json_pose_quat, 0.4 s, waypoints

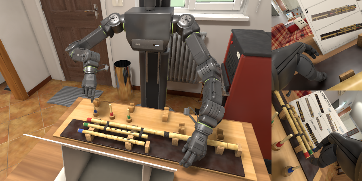R 564 -168 133, 30 -6 -95, 86 44 24, 10, tips 13 23 104, 13 56 105, 6 36 62, -8 33 55, -18 33 50. L 704 269 36, 11 -37 -92, -99 1 -13, 52, tips 13 -7 105, 20 -71 105, 5 -71 105, -8 -34 55, -18 -33 50. Base. Camera 1132 227 632, -78 -25 -57, -27 96 -4
{"right": {"position": [0.564, -0.168, 0.133], "rotation": [0.143, 0.526, 0.837, 0.054], "gripper": 0.010, "thumb": [0.013, 0.023, 0.104], "index": [0.013, 0.056, 0.105], "middle": [0.006, 0.036, 0.062], "ring": [-0.008, 0.033, 0.055], "little": [-0.018, 0.033, 0.050]}, "left": {"position": [0.704, 0.269, 0.036], "rotation": [0.091, 0.682, -0.703, 0.178], "gripper": 0.052, "thumb": [0.013, -0.007, 0.105], "index": [0.020, -0.071, 0.105], "middle": [0.005, -0.071, 0.105], "ring": [-0.008, -0.034, 0.055], "little": [-0.018, -0.033, 0.050]}, "base": [0.000, 0.000, 0.000]}

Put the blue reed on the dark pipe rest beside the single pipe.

{"right": {"position": [0.544, -0.164, 0.114], "rotation": [0.258, 0.448, 0.854, -0.067], "thumb": [0.012, 0.022, 0.104], "index": [0.012, 0.056, 0.105], "middle": [0.005, 0.036, 0.062], "ring": [-0.008, 0.034, 0.055]}, "left": {"position": [0.704, 0.268, 0.026], "rotation": [0.087, 0.681, -0.705, 0.181], "gripper": 0.054, "thumb": [0.006, -0.005, 0.104]}, "base": [0.000, 0.000, 0.001]}
